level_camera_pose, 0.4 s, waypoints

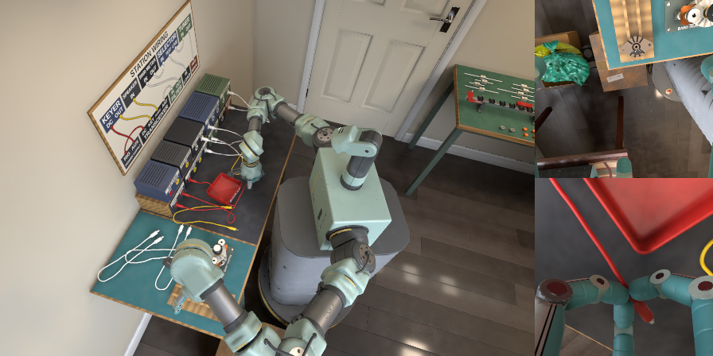R -12 1160 755, 0 100 0, 7 0 100, 3, tips 0 -4 132, 12 7 133, -9 5 131. L -120 880 220, 0 100 0, -6 0 100, 142, tips 0 82 147, 71 -41 147, -71 -41 147. Base. Camera 1190, 4 83 56, 100 -5 0
R497790439500600500507500600003t500500500i500500500m500500500 L470720305500600500494500600142t500500500i500500500m500500500 B500500500

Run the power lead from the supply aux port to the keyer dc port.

R497789439500600500507500600000t500504497i495497497m503499498
